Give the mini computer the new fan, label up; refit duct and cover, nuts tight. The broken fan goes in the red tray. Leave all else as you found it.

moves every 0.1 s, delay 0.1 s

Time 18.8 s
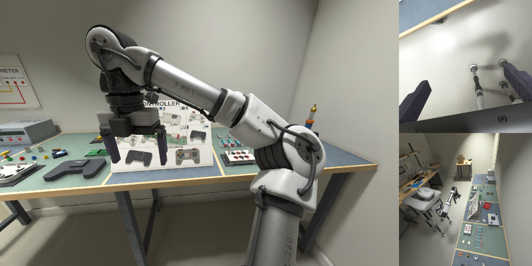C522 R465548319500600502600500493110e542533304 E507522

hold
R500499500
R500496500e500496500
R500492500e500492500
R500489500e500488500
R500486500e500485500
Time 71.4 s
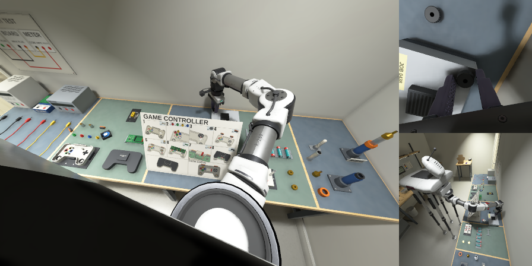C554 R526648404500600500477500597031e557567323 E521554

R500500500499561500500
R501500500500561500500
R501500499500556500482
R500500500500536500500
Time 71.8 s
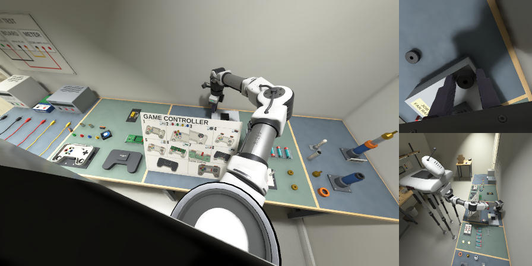C554 R526649404500600500551500586031e556565323 E521554

R499500500500514500500
R500500500500503500500
hold
hold
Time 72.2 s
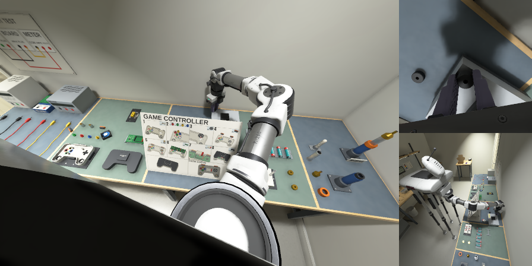C554 R526648404500600500576500565022e555564323 E521554

R500500500500496500500
R500500500500476500500
R500500500500453500500
R500500500501442500500
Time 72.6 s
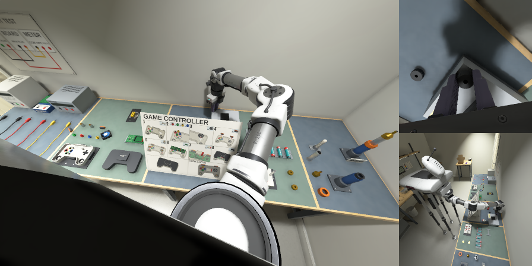C554 R526648404500600500567500575022e556565323 E521554

R500500500501440500500
R500500500501439500500
R500500500500439500500e501502499
R500500500500439500500
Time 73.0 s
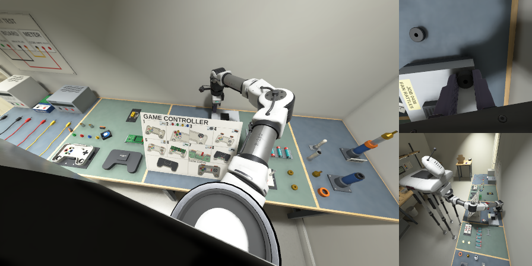C554 R526648404500600500488500599022e557567323 E521554

R500500500500439500500
R500500501500439500500
R500499501500440500500
R500499501500440500500
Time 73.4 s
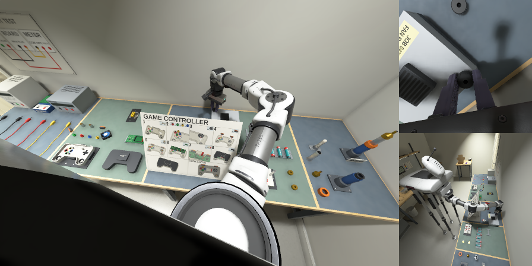C553 R526648404500600500416500554022e557569323 E521554

R500499501501443501510
R500500501501463501509
R500500501500486500500
hold
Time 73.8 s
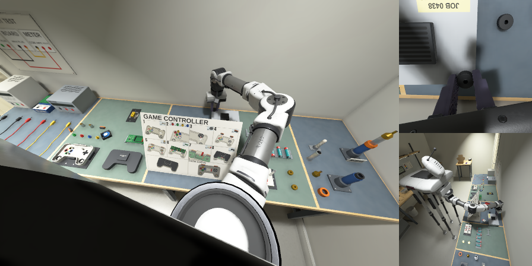C553 R526648404500600500401500484026e558571322 E521554

R500500500500504500500
R500500500500524500500
R500500500500547500500
R500500500500559500500
